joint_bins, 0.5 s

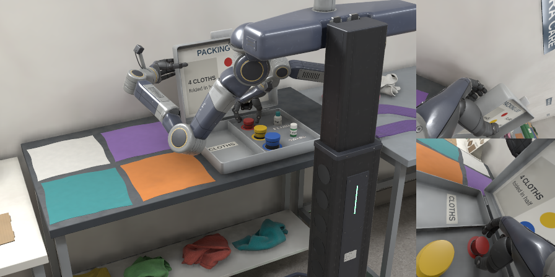R joints 31 46 -89 106 34 -67 21, 403 41 63, 0 1 -100, 64 77 1, 50, tips 15 14 124, 24 79 125, 7 79 125, -10 40 66, -21 39 60. L joints 65 43 -46 79 109 -73 29, 535 251 282, -2 -100 0, -99 1 17, 72, tips 15 -4 124, 21 -90 125, 4 -91 125, -13 -90 121, -27 -89 109. Torso joints 635. Base. Camera -1224 949 924, 81 -37 -45, -43 -90 -3

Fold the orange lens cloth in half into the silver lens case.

125 132 133 131 132 122 130 134 128 128 128 128 128 128 128 129 128 128 128 128 128 128 128 132 138 131 109 138 115 117 191 128 128 128 128 128 128 128 128 128 128 128 128 128 128 128 129 128 128 128
